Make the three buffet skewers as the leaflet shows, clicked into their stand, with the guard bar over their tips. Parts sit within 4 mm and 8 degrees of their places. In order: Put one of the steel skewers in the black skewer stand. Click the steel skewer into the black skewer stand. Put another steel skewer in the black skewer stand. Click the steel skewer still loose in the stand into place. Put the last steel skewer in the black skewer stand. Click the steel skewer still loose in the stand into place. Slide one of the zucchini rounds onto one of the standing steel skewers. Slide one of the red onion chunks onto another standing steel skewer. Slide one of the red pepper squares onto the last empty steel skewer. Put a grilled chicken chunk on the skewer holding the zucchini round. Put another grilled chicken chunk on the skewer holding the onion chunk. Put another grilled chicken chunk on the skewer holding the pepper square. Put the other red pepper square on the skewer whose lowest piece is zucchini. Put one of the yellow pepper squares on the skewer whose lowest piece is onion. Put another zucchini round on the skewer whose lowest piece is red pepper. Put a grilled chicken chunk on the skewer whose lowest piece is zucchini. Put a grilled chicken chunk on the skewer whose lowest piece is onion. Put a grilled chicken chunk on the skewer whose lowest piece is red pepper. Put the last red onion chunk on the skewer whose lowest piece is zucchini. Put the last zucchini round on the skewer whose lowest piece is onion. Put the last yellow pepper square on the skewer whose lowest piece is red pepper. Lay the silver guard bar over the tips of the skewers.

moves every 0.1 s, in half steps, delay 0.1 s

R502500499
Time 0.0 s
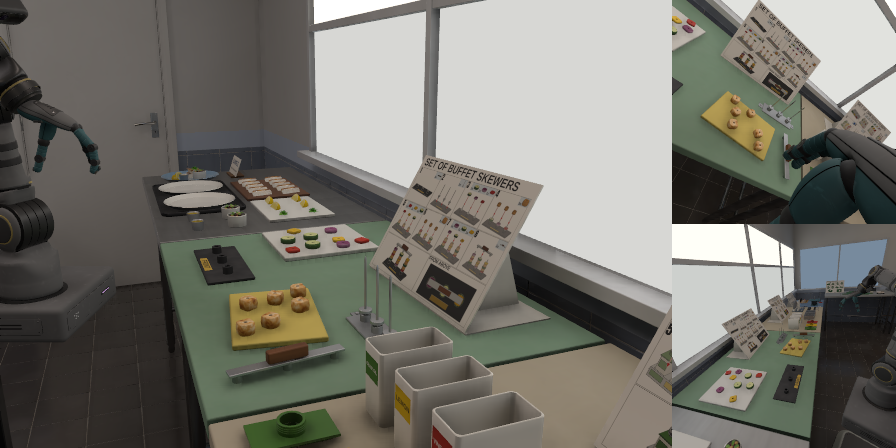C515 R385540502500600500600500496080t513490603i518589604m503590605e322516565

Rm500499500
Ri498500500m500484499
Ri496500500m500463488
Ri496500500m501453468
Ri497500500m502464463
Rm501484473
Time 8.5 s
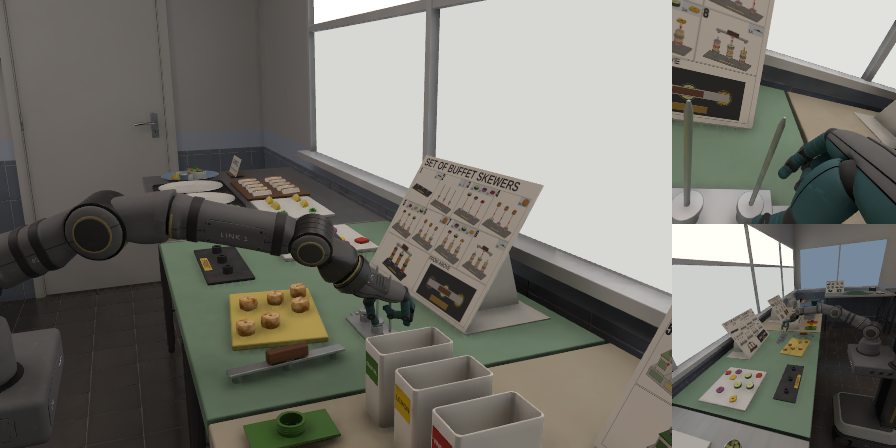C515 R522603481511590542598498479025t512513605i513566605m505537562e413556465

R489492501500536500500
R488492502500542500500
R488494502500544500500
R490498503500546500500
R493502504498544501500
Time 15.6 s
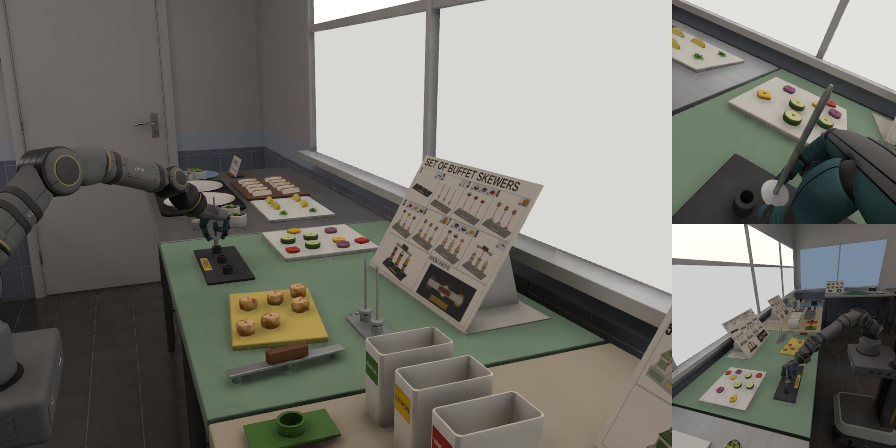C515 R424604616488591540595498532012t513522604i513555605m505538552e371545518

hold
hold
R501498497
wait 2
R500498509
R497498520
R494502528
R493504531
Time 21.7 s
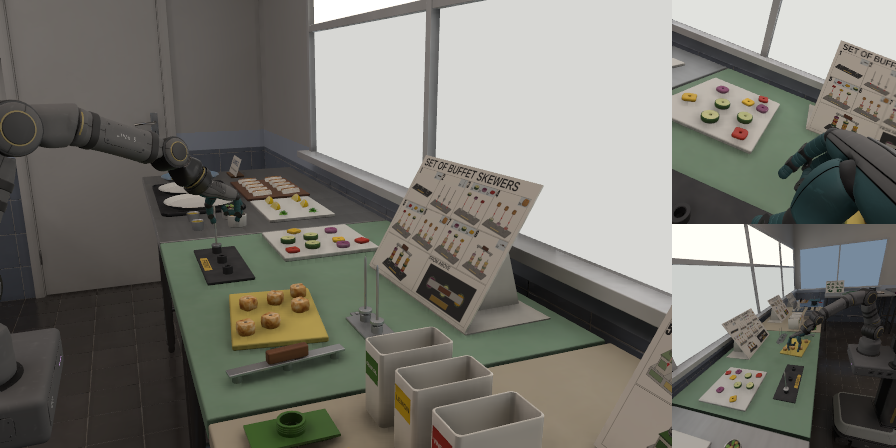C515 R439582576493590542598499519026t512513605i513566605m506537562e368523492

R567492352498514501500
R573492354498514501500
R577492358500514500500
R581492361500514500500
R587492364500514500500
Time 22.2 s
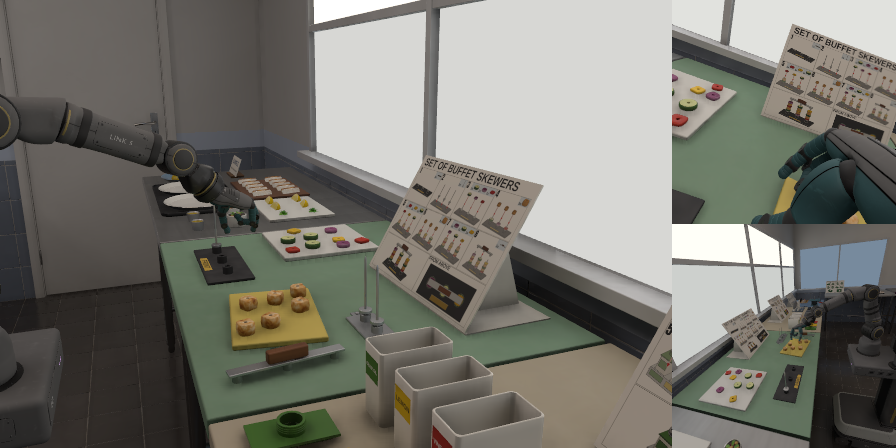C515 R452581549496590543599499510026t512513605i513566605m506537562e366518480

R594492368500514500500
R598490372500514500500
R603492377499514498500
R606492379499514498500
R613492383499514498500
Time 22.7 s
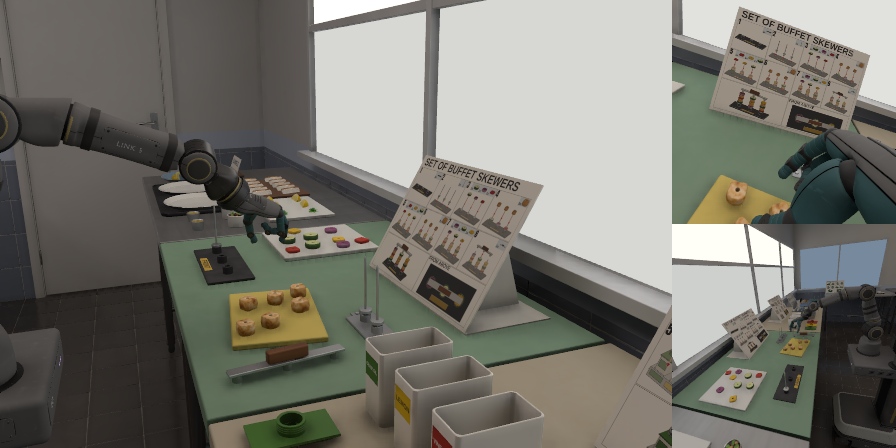C515 R469579525500590543600499501026t512513605i513566605m506537562e370519476

R614494386500516500500
R619498391500516500500
R621504394500516500500
R624514400499514498500
R626528408499514498500
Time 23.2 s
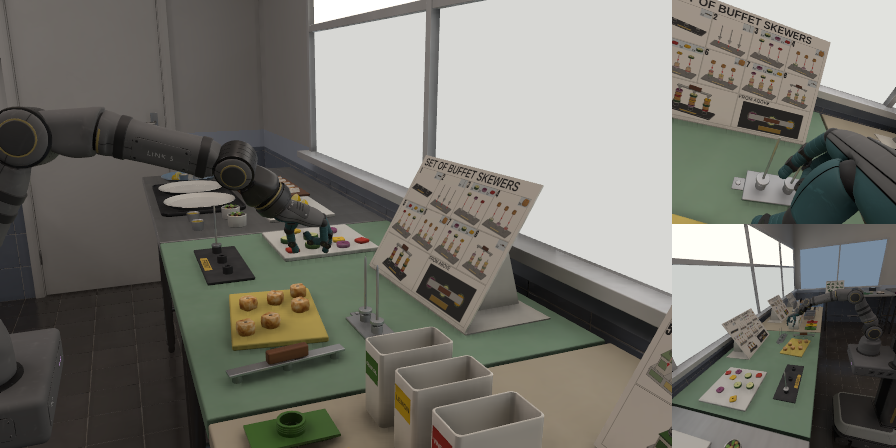C515 R491579504504591542600500492026t512513605i513566605m506537562e384524475

R624552422501514497500
R618576441501514497500
R600602471501514497500
R577616496501512497500
R550606514
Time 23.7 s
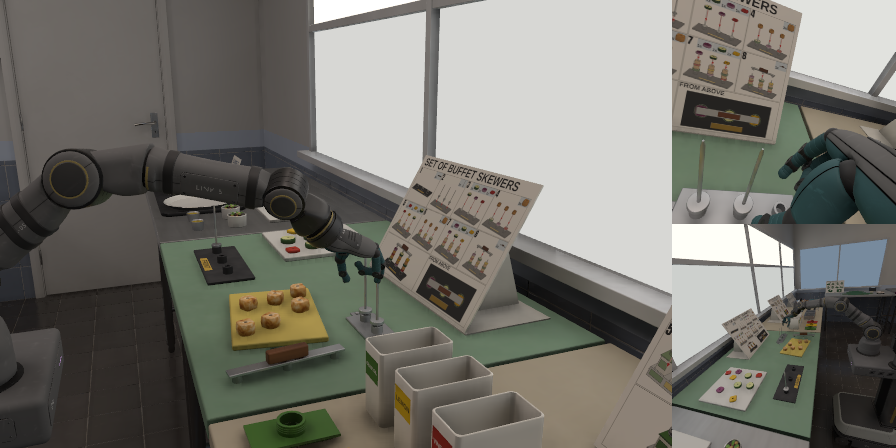C515 R512590492508591542599499484026t512513605i513566605m506537562e403540473

R529584521
R515552517
R506528511
hold
hold
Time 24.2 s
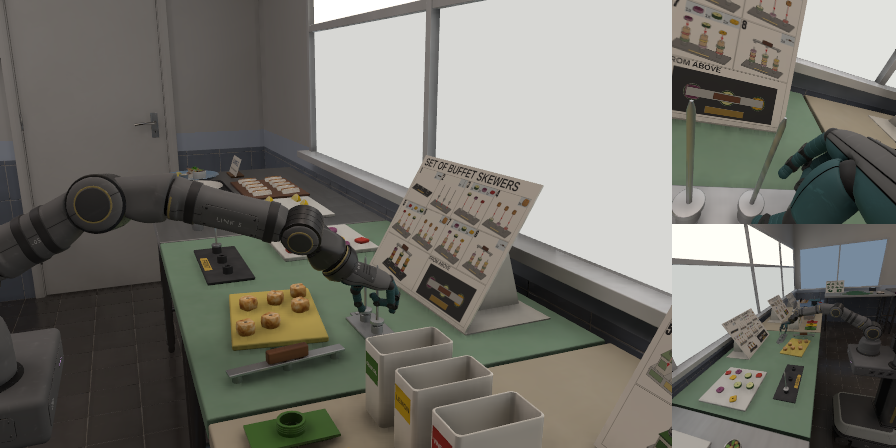C515 R517603495510590542598498481026t512513605i513566605m506537562e409550475

hold
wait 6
R501510506
R501520511498502501500
R502530517
R502534517
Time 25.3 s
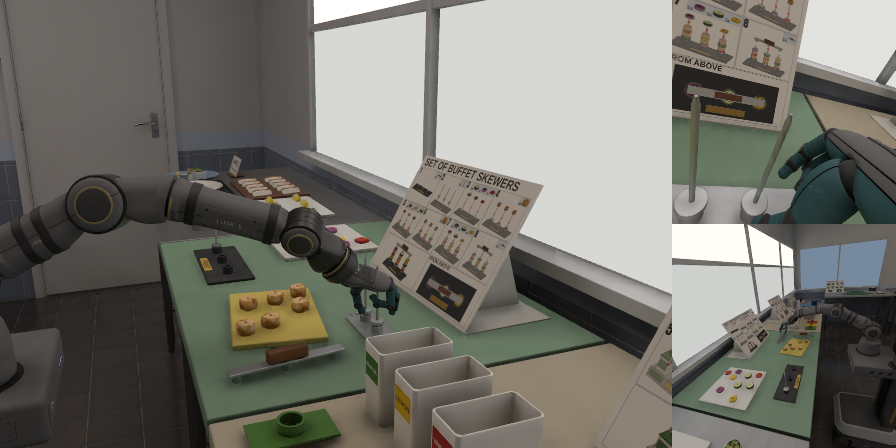C515 R517605496510590542598498481026t512513605i513566605m506537562e409550475

R503530514
R504524512t500505500i500497500
R502516508t500510500i500492500
Rt500503500i500495500
R499504503t500506499i500495499m500500499
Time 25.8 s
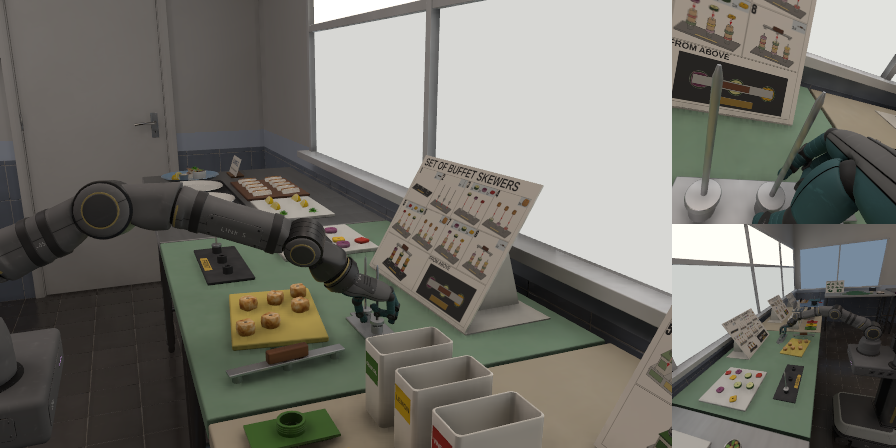C515 R518610498510591541598499480020t512517605i513563605m506537562e411553477

Rt500502500i500499500m499500500
R500500500t500504500i500496500
Rt500504500m500500501
Ri500496500
Ri500499500
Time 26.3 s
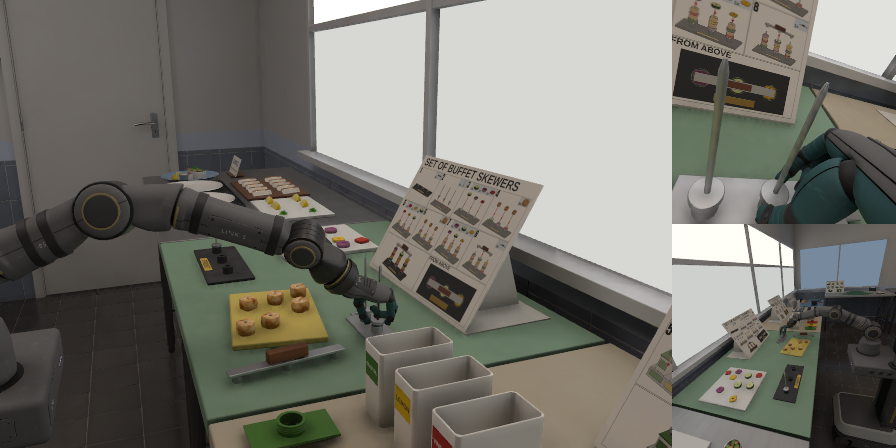C515 R518611499510591541598498480013t513522605i513558605m505537562e411553477

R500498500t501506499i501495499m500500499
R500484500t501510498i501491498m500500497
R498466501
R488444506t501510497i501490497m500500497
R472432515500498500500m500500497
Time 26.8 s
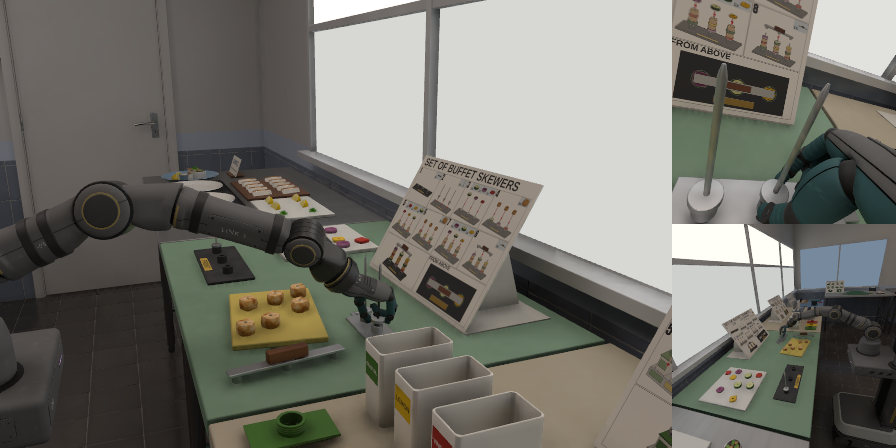C515 R518609499510591541598498480011t513523605i513557605m505537560e410553477

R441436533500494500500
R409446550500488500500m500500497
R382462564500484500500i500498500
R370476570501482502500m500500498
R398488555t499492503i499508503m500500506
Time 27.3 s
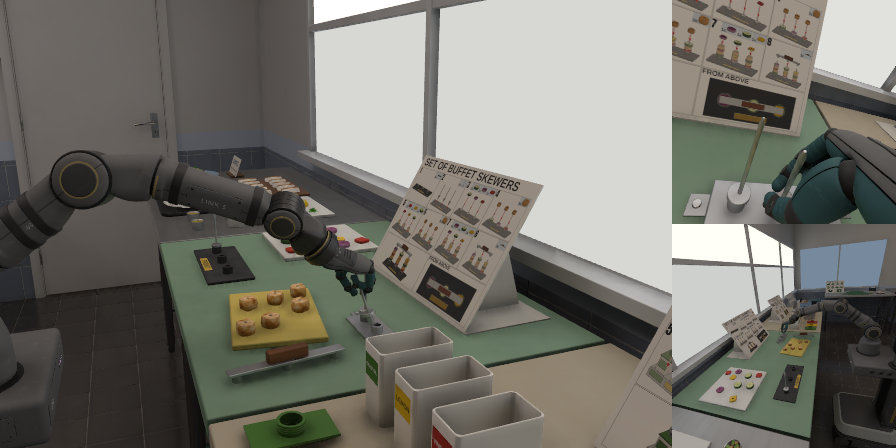C515 R507599505509591541599498484000t514532602i514548603m505537556e401539479

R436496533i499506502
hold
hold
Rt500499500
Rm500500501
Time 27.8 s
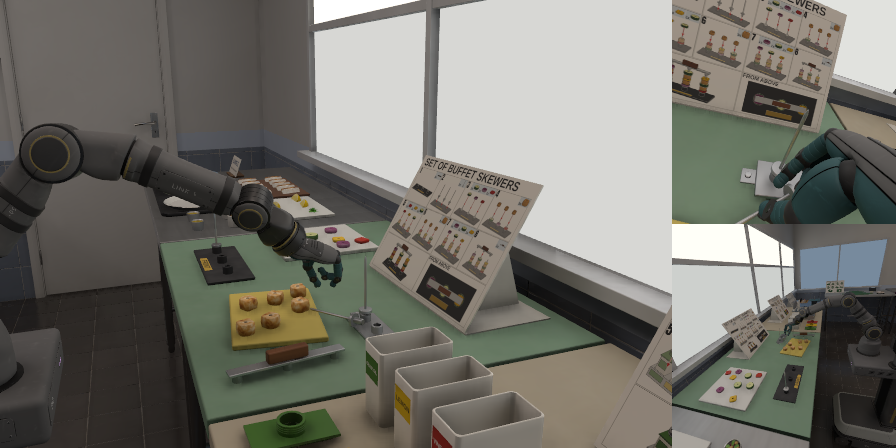C515 R494597512506591542599498490008t513525605i513554605m506537562e392531479

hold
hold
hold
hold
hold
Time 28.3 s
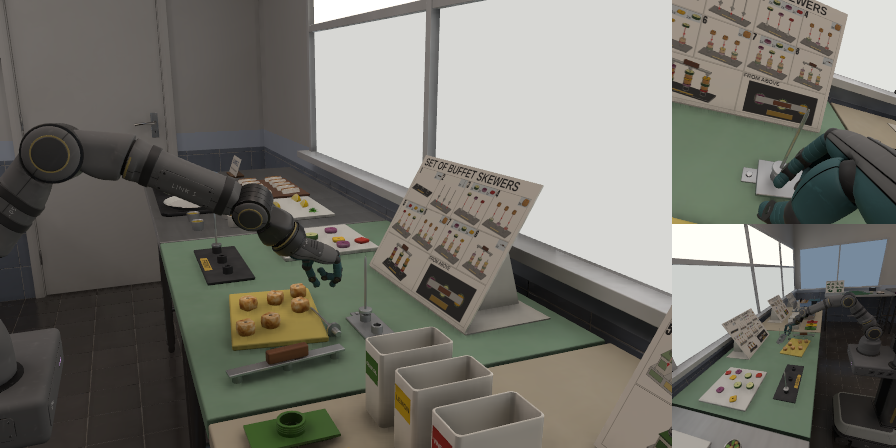C515 R494597512505591542599499490008t513525605i513554605m506537562e392531479

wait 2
R500494500496498500500t500495500i500505500
R502486499491496500500t500490500i500510500
R503480501479490499500
R503476501469486501500
R504474498460482501500t500498500
R504476495454480502500
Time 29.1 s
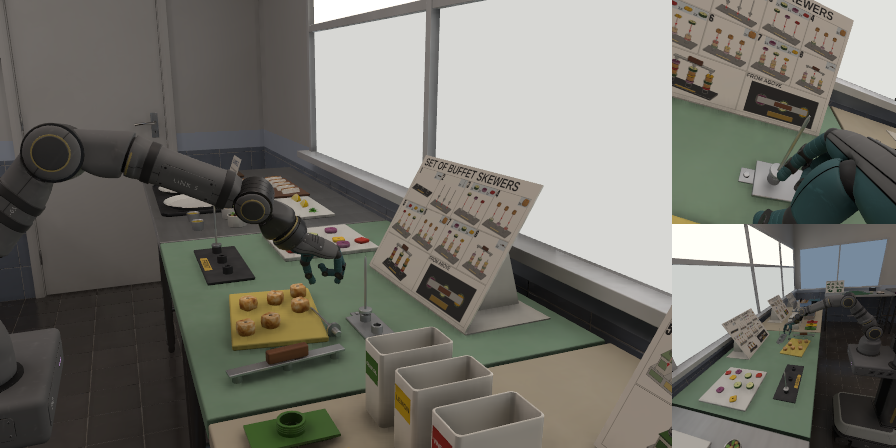C515 R494595512504594535600498494021t513516605i513563605m506537563e392531481

R509486491451480501500
R510496488451478501500
R511506487451478501500
R510512488451478501500
R510516488451478501500
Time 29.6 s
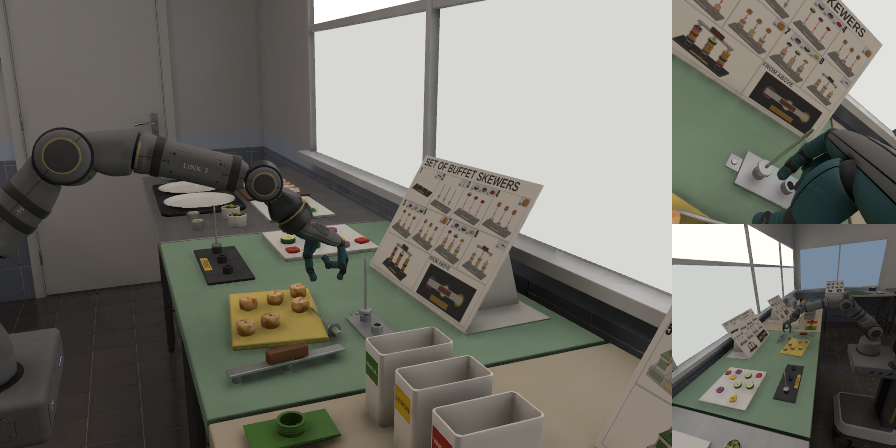C515 R495593510500600506600499508022t513515605i513564605m506537563e394534487

R509518491451478501500
R509520491451478501500
R507522492451478501500
R507522492451478501500
R505524493451478501500
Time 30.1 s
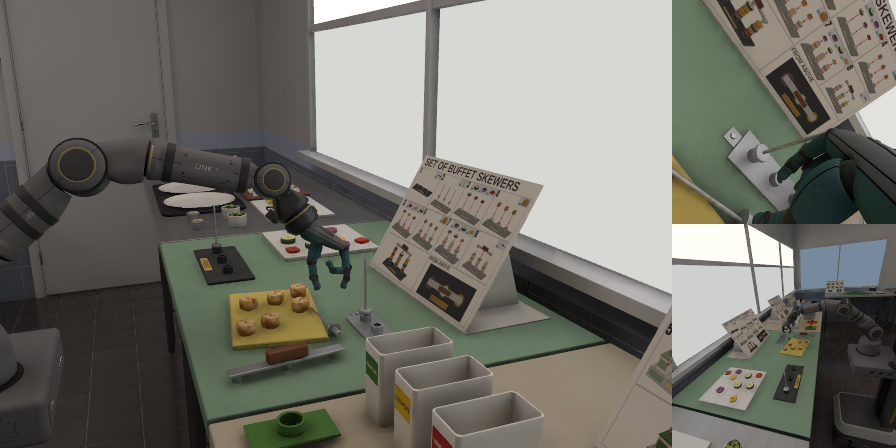C515 R497597507501597475598505521022t513515605i513564605m506537563e396539492

R505524493451478501500
R505526493453478500500
R505526493454478502500
R503526494452478503500
R503526496452478503500
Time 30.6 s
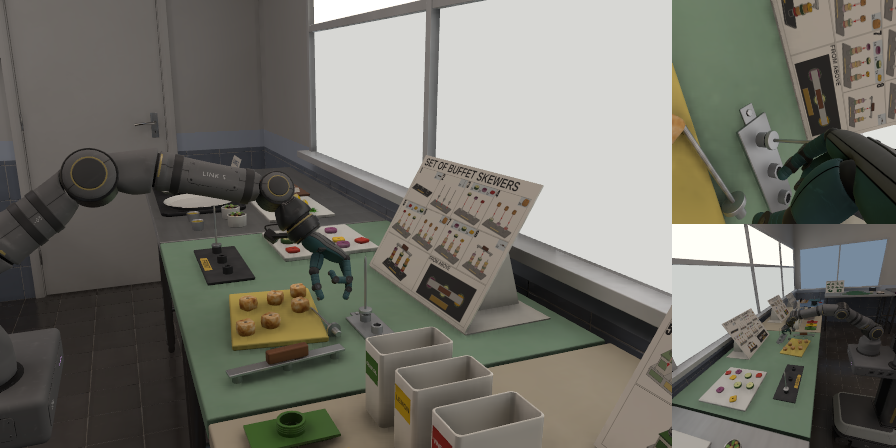C515 R498601504506584447594514532022t513515605i513564605m506537563e397545497

R503526496455480501500
R503526496463484499500
R501522497473488500500
R501514497484492499500
hold
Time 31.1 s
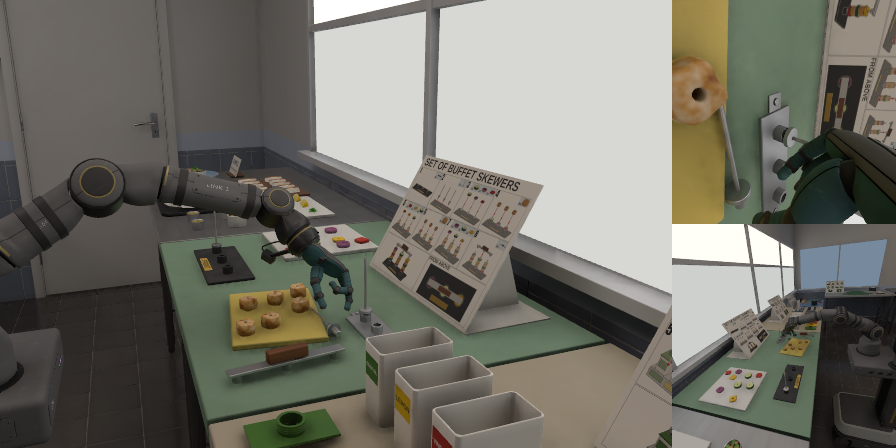C515 R499605503513567427589524538022t513515605i513564605m506537563e398550502

hold
hold
hold
R499512494
R498526488498500501500
R497536481
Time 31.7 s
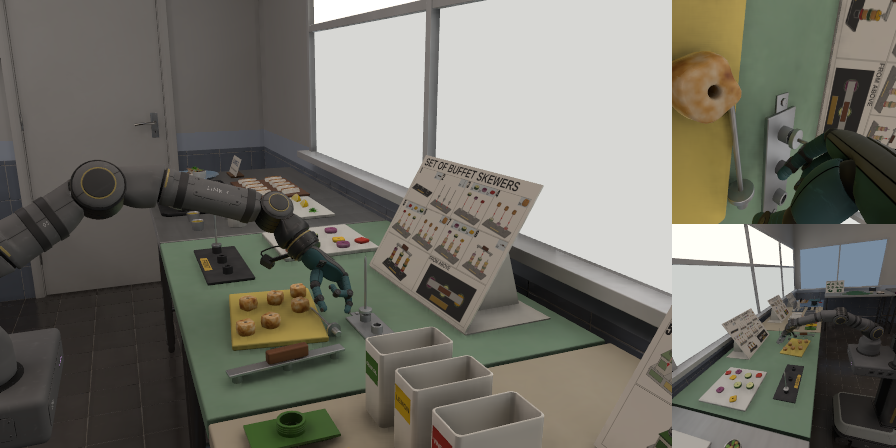C515 R499606503514565425589525539022t513515605i513564605m506537563e397550503

R496540479
R497534481
R497528486t500504500i500498500
R497518490t500506500i500493500
R499512494t500506500i500491500
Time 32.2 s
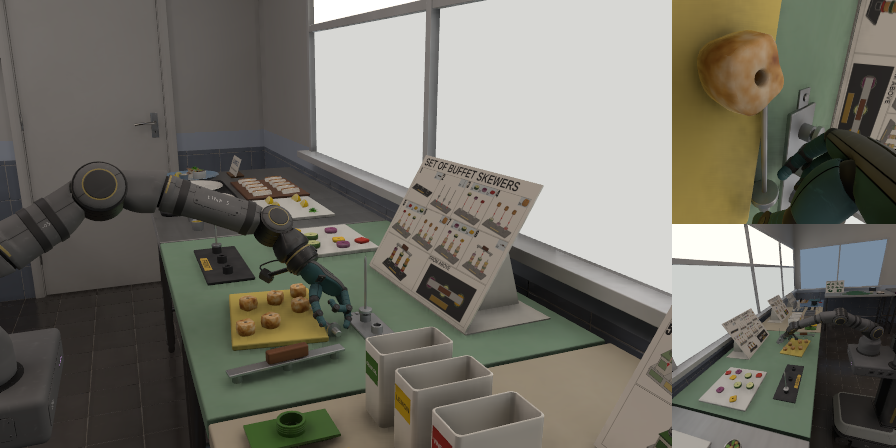C515 R498613500514564425588526539022t513516605i513563605m506537563e397551504

Rt500505500i500496500
Rt500505500i500496500
Rt500503499i500498499m500500499
Rt501507498i501494498m500500497
Rt501509498i501492498
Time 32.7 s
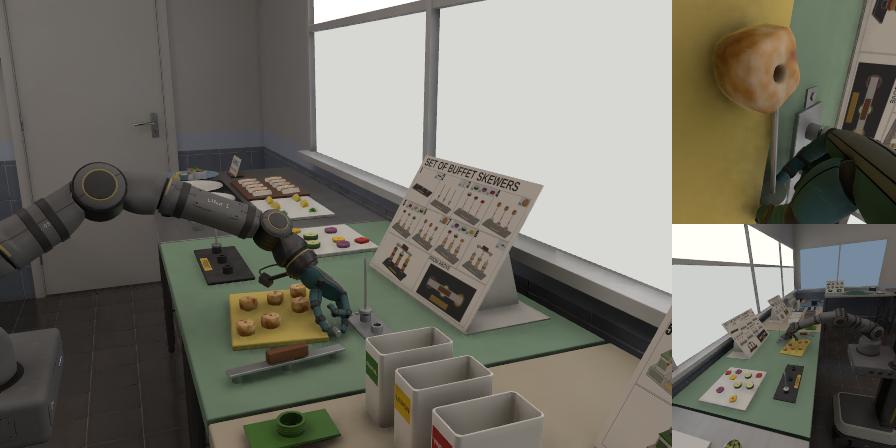C515 R498614499514564425588526539013t512521605i513557605m506537562e397552504

Rm500500497
R499498498t501509498m500500497
R499486498i501492498
R500468500m500500497
R497438504
R491414514504500503500
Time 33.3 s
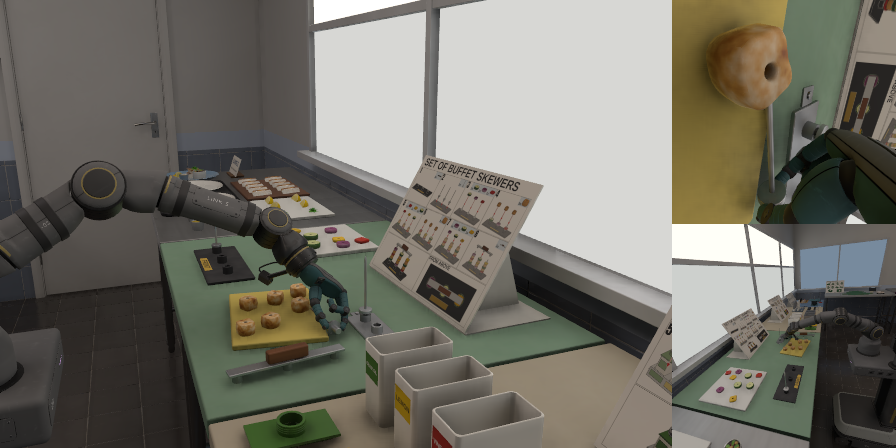C515 R498612499514564425588526539011t513522604i513556605m506537557e397551504

R478408536514498509500m500500498
R462414558524494517500
R449430579534492525500
R440444592538490530500m500501498
R435460599541488531500
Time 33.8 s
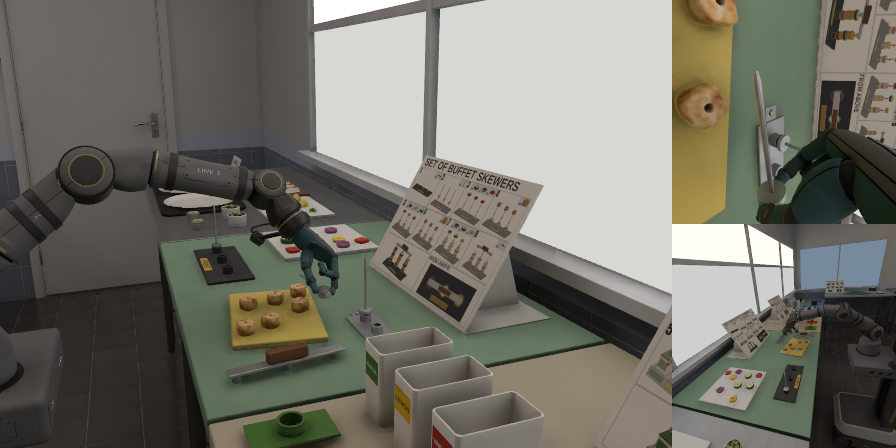C515 R493598508511573433585528544011t513522604i513556605m506537554e394543500

R435470604541488531500
R433478605543488530500
R434482607543490531500
R431488606543490531500
R431492606542490532500
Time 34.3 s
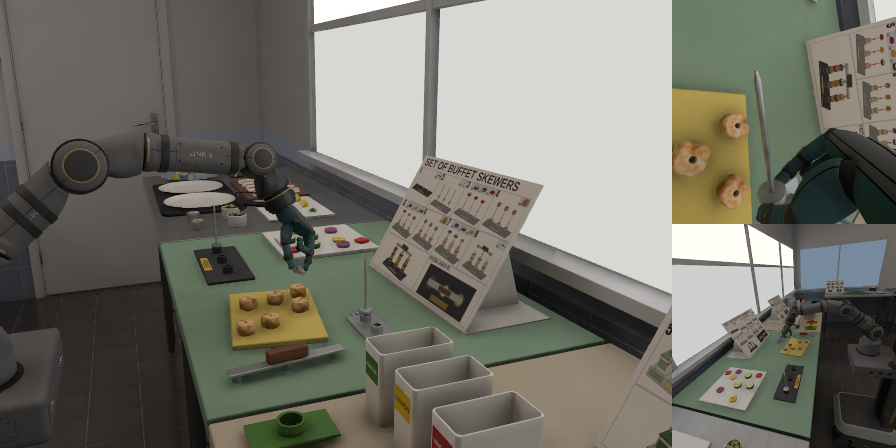C515 R480593528499589455576530558012t513522604i513556605m506538553e393539497

R432496608542488532500
R432498608542488532500
R434500607543488531500
R434500607543488531500
R433502605543490531500
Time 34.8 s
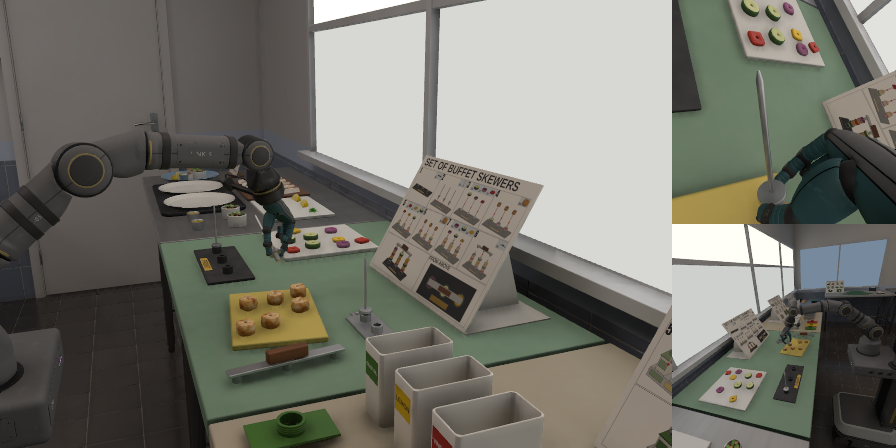C515 R467593549483596479565527571012t513522604i513556605m506538553e394540497

R433504605543490531500
R434504607543490531500
R434506607543488531500
R434510607542488532500
R436512606542488532500
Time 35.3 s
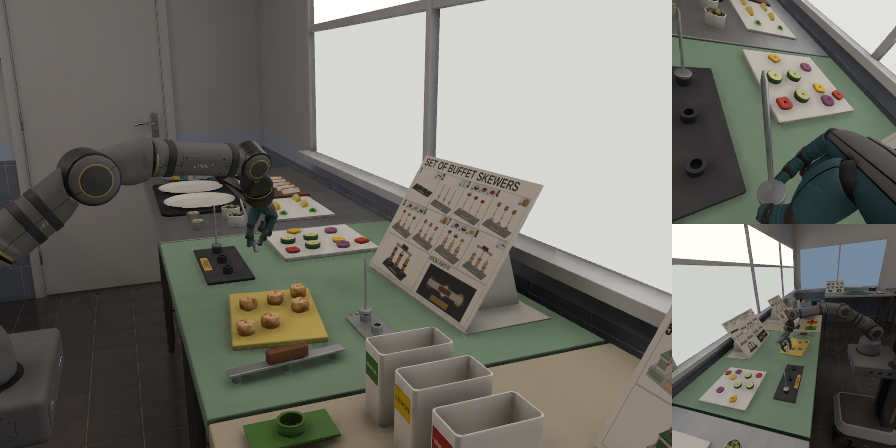C515 R454593570465594503555518581012t513522604i513556605m506538553e396543498

R436518606543490530500
R436522603543490530500
R437532600540490529500
R442540593537492528500
R455544573526494520500
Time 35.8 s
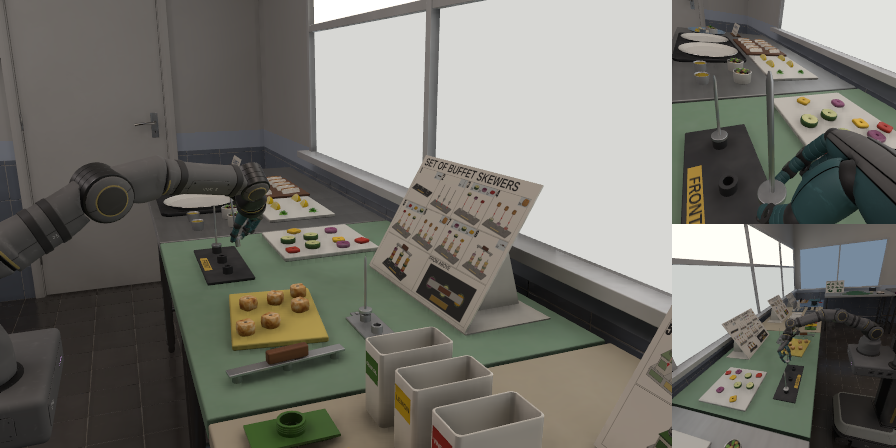C515 R442597591447582522546506588012t513522604i513556605m506538553e399551501

R469544552
R481532528
R491518514505500502500
R497506504503500501500
hold
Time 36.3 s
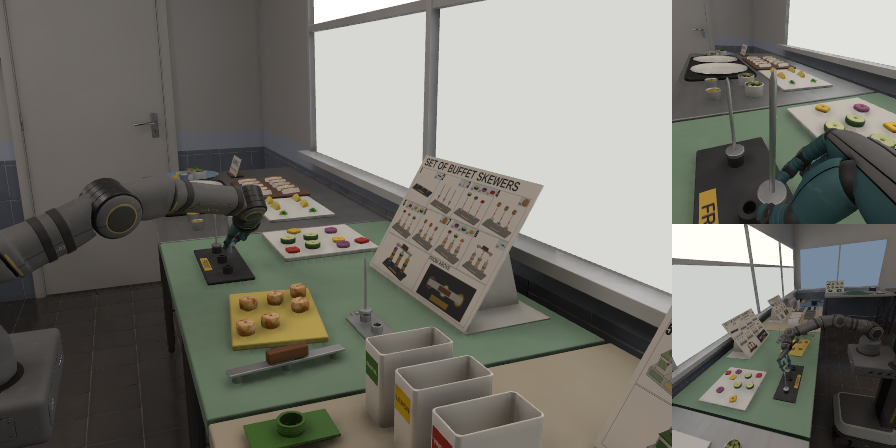C515 R436603599441576529544501590012t513522604i513556605m506538553e401559505

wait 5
R501498497
hold
hold
R489498501
R479500504
R471502509
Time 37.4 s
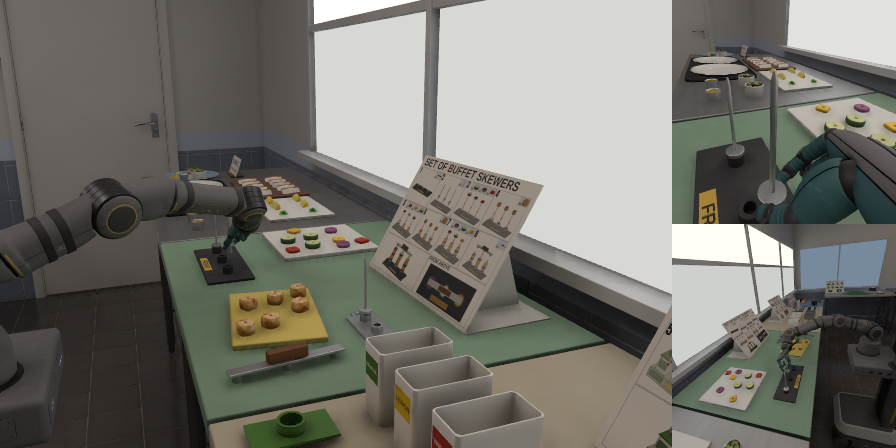C515 R436604599441575529545500590012t513522604i513556605m506538553e401559505

R469506509
R474508507
R484508504
R492510502
R497514499e497502506
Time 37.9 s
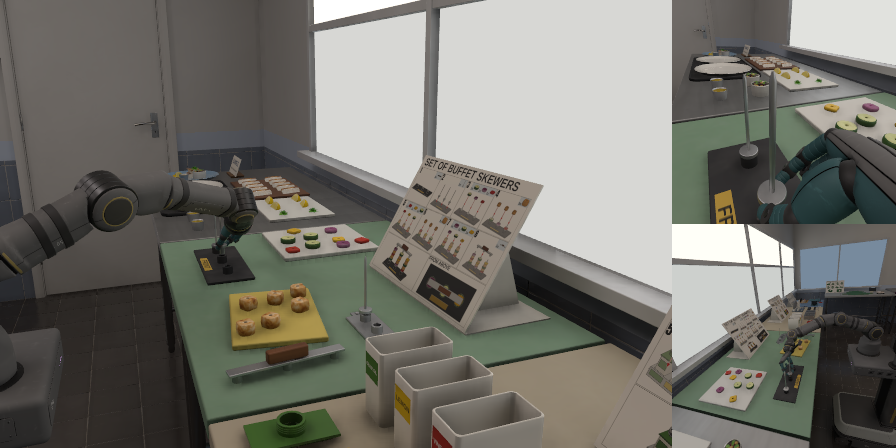C515 R431605601441575529545500590012t513522604i513556605m506538553e400555504

R499518498
R499522498
R501520497
R501518497t501506499i501494499
R501512497t500502500i500498500
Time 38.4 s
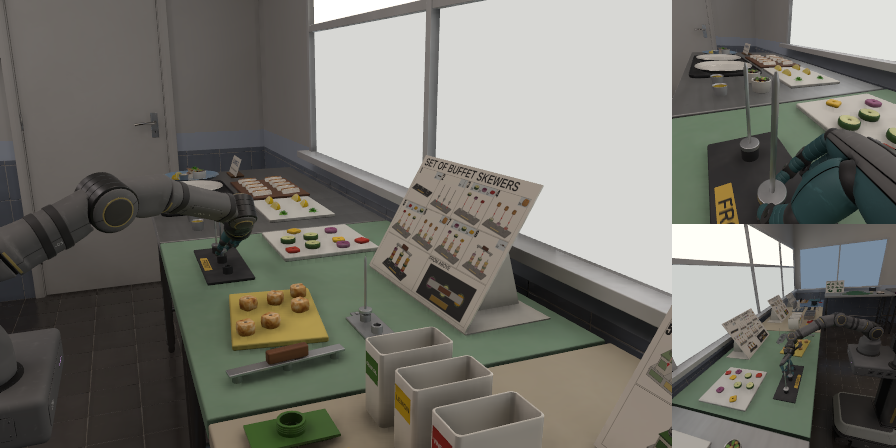C515 R431609601441575529544500590012t513522604i513556605m506538553e399556505

R501508497t500499500i500501500
Rt500499500
Rt500498500i500501500
Rt500497500i500502500
hold
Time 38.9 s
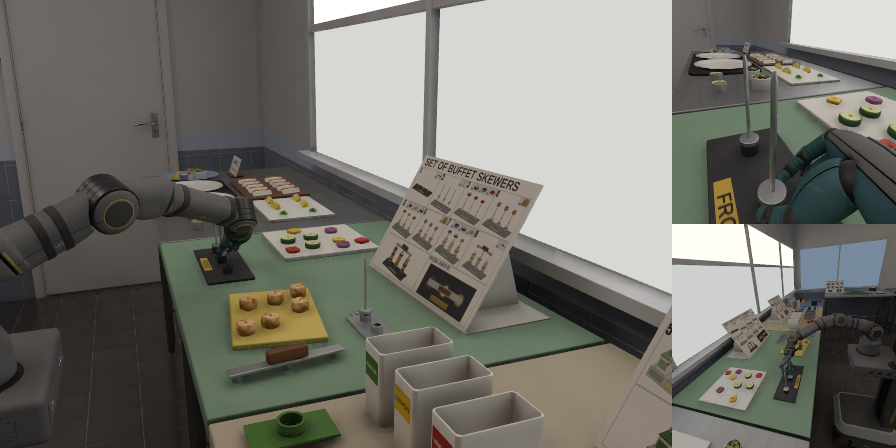C515 R431610601441575529545500590015t513521605i513558605m506538553e400557505

hold
Rm500499504
R500496500499500498500t500499500i500501500m500500505
R498492501494500488500m500500505
R496488502489500474500m500500505
R493484504483500464500m500499504
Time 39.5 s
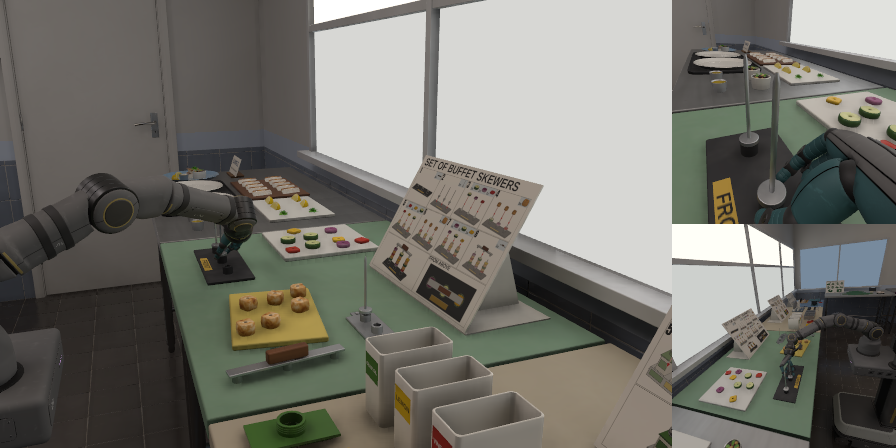C515 R431610601443577528545501590018t512518605i513561605m506537558e399557505

R493480504481500460500t500503500i499498500m500499504
R495478503485500467500t500509500i500492500
R496478502490500476500t500502500i500497500
Rt501506499i501494499m500500499
R497490499496500493500t500503500i500496500m499500500
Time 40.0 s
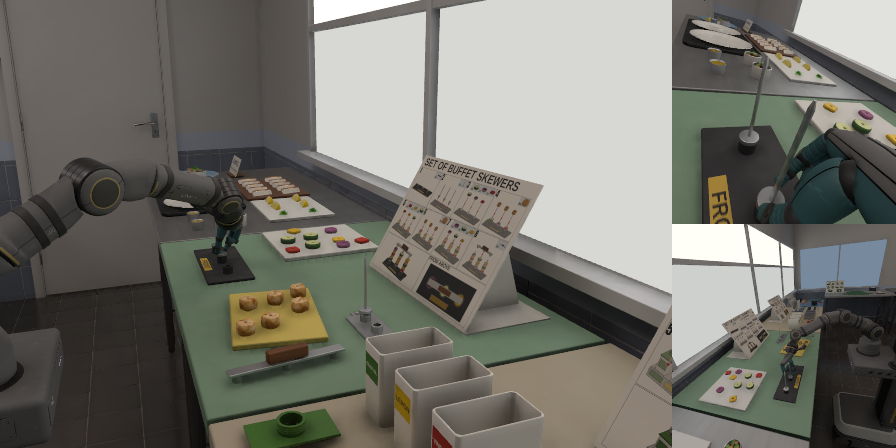C515 R430607602460590520545500590010t512523605i513556605m506536562e393550507

R499500498t500504500
R497508499t500503500i500497500m500500501
R497514499
R496518502t501506498i501494498m500500499
R496520502t500501500i500499500m500501500
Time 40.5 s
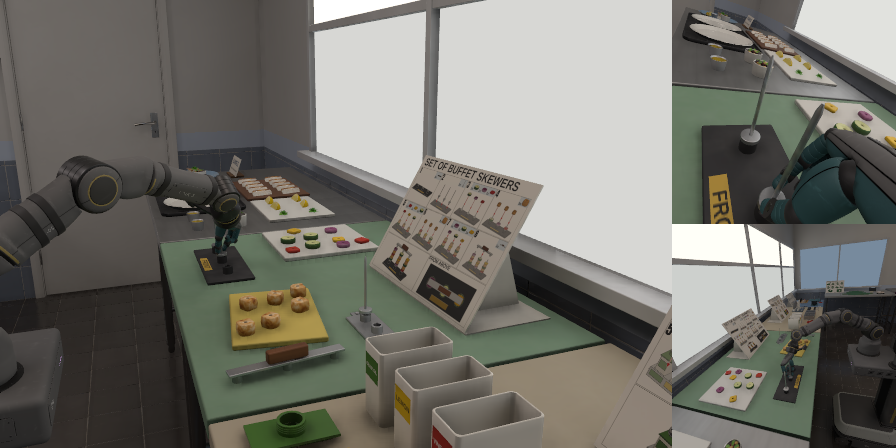C515 R430608602462591519545500589004t513527604i513551605m505536562e392549508

R496522502t500504499i500496499m500500499
R496524500t500509498i501492498m500500497
Ri501491497
hold
Rm500500497
hold
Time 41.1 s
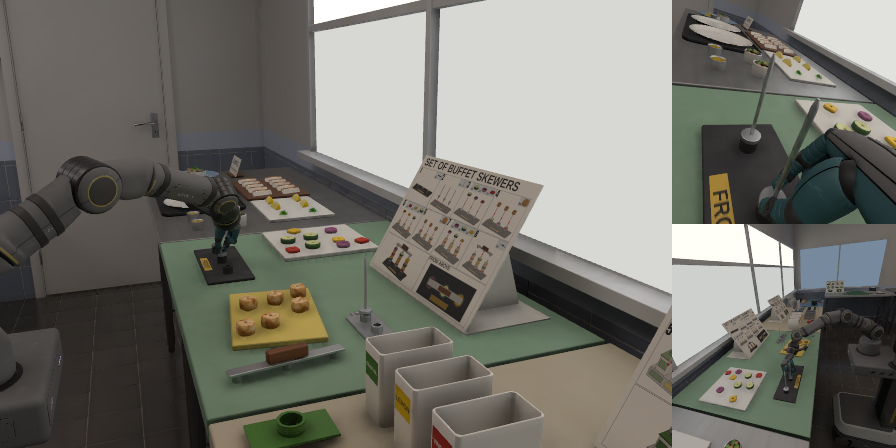C515 R430608602463591520545499589004t514527604i513551605m505537559e392549508

hold
R496504502t500507498i501493498
R496484502t499498500i500501500m500500502
R496448502t499489500i499511500
R497410499t499486500i499514500
R505394493t500488500m500500502
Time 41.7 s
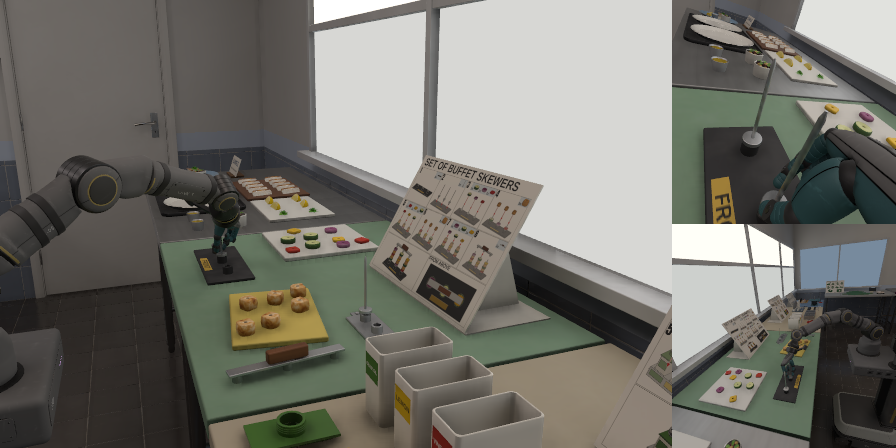C515 R429605603462591519545500590011t513522604i513557605m505537559e392549508

R516404483i500506500
R539428462500508500500m500500503
R565446435500516500500
R589460411500526500500
R603470395500532500500
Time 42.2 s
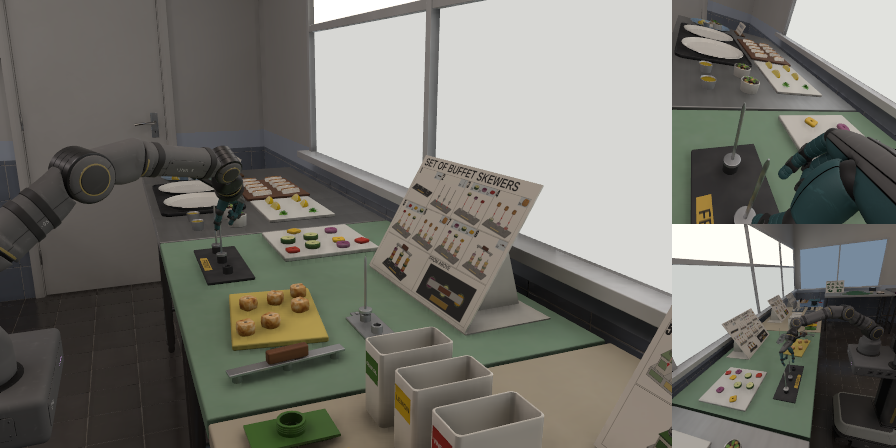C515 R435590597463591520548500588025t513513604i513565605m505536562e390544505

R611476388500538500500
R612480385500540500500
R613482385500542500500
R613484385500542500500
R613482383502542499500
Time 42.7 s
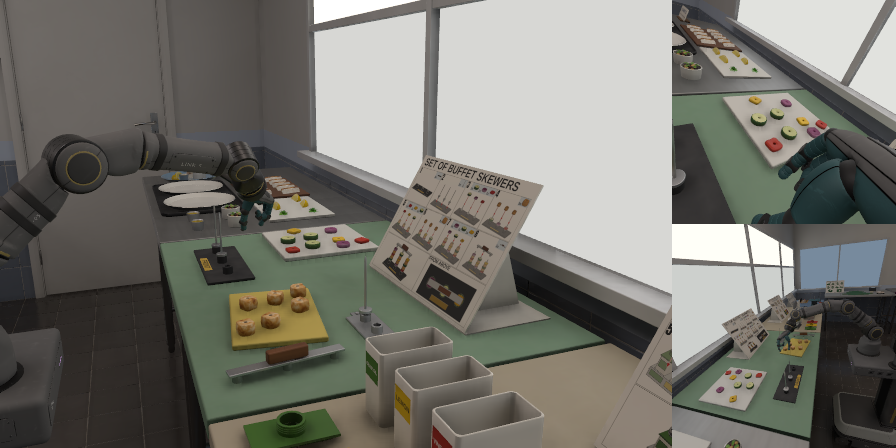C515 R455586577469591529568500573025t513513604i513565605m505537562e392538495

R610484382500542500500
R606482379500542500500
R600484376499542498500
R595484371499542498500
R588484366499542498500
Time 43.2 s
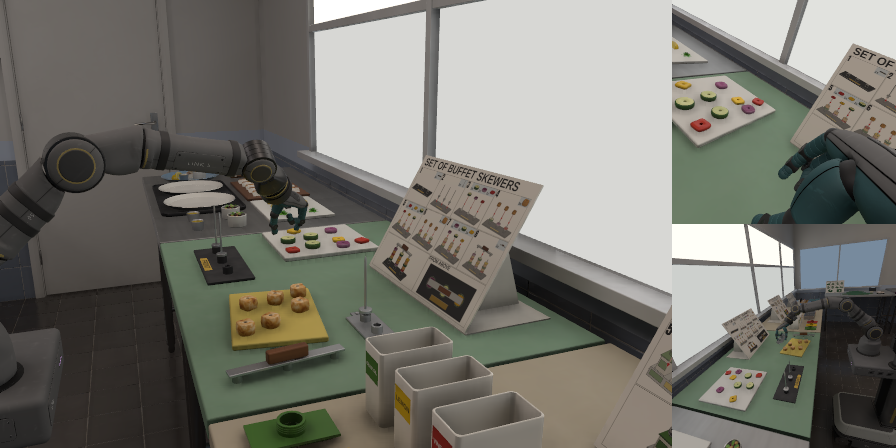C515 R475583555478591536585499553025t513513604i513565605m505537562e395536488

R584482362500542500500
R580482359500542500500
R576482359502542499500
R576484359499542498500
R575484357499542498500
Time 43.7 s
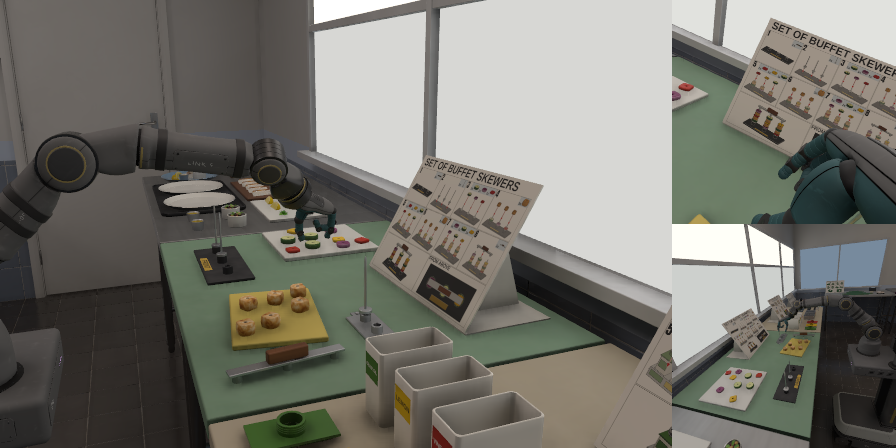C515 R491580530489590541596499528025t513513604i513565605m505537562e396535481

R576488359500542500500
R575498366500540500500
R574516382500538500500
R565550417499536498500e531534499
R556582455499536498500
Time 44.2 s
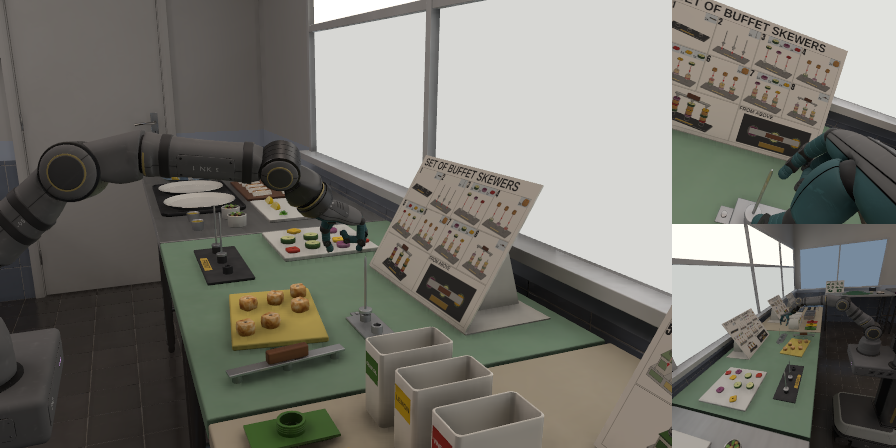C515 R505579506500591542600499503025t513513604i513565605m505537562e400537476

R540608499501536497500
R528620528499534498500
R516608539
R510584536500514500500
R505552522
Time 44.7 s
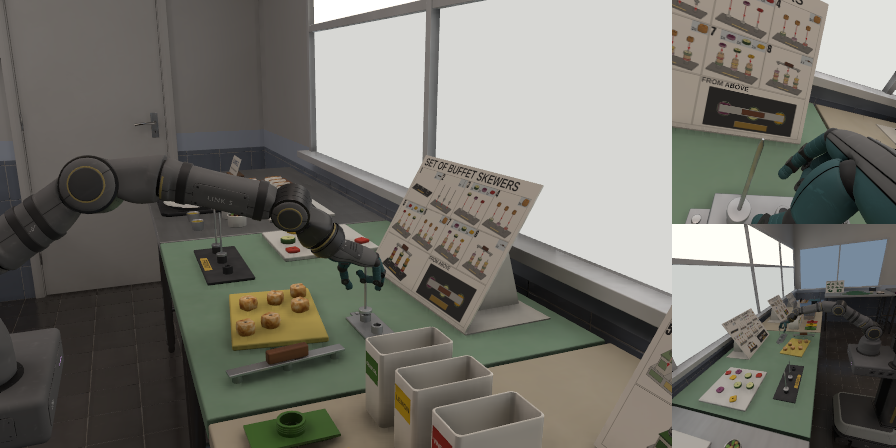C515 R512598506509591541598499482025t513513604i513566605m505537562e404544481

hold
R500510504
hold
hold
hold
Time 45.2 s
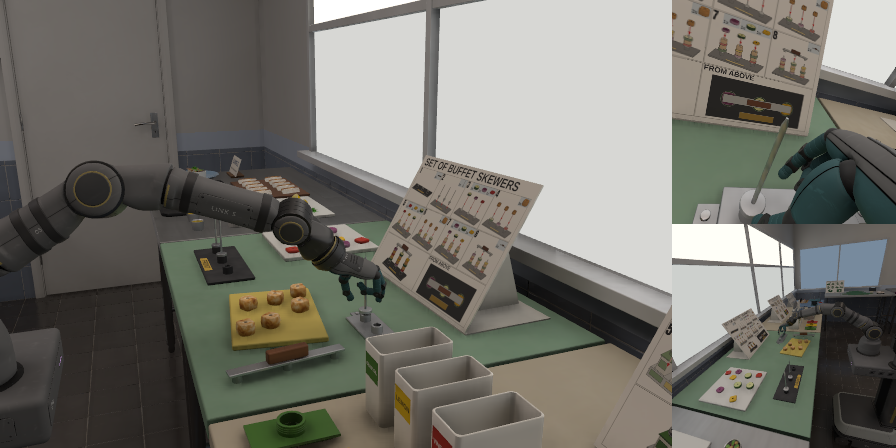C515 R513603508509590542598499480025t513513604i513566605m505537562e406546483

R502510504499500498500
R503520510
R504532516
R505536518
R503532514
R503526510t500503500i500497500
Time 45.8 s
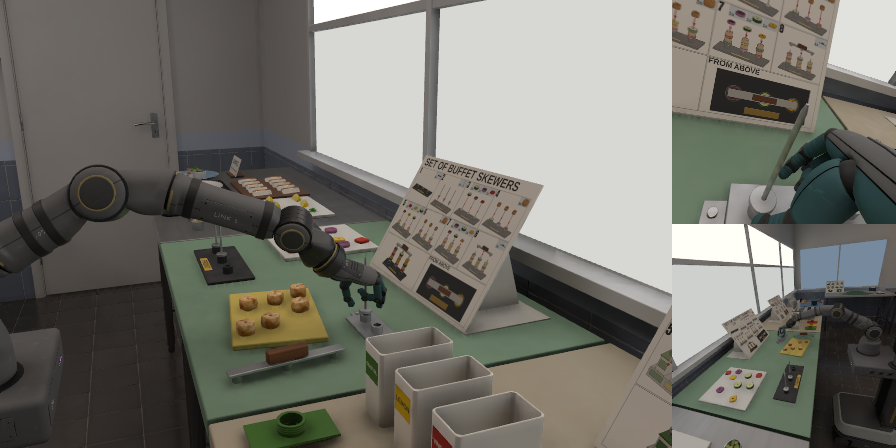C515 R513608510510591541598498481025t513513604i513566605m505537562e406548484

R501516506t500509500i500492500
R500510504t500503500i500495500
Rt500505499i501495499m500500499
Rt500501500i500498500m500500501
Rt500503500i500496500m500500501
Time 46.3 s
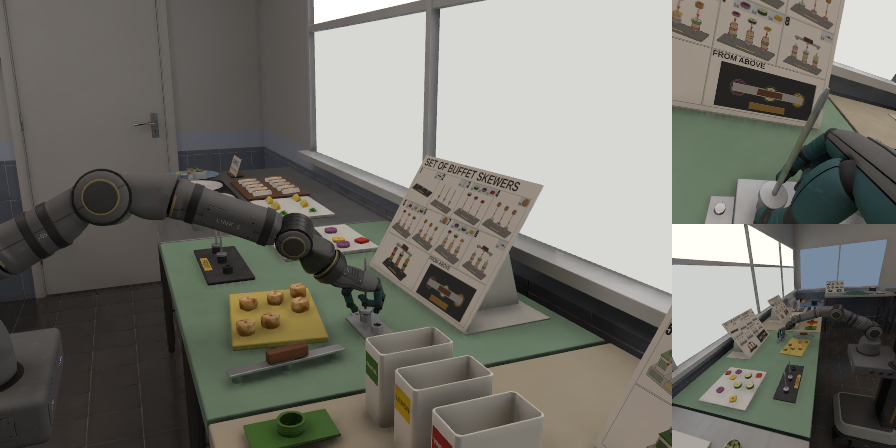C515 R513610511510591541598498480015t513519604i513559605m505537562e407550485

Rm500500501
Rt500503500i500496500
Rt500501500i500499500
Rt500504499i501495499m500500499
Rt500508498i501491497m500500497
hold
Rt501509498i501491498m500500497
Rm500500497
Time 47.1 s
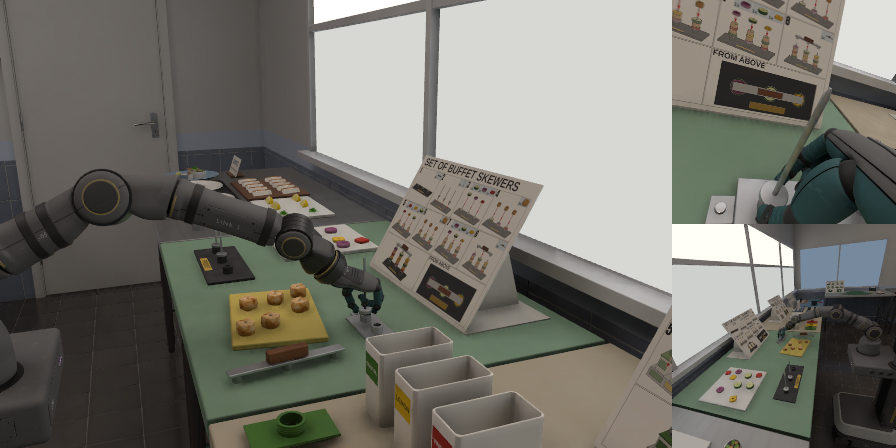C515 R513611511510591541598498480012t513521604i513555605m506537560e407550485

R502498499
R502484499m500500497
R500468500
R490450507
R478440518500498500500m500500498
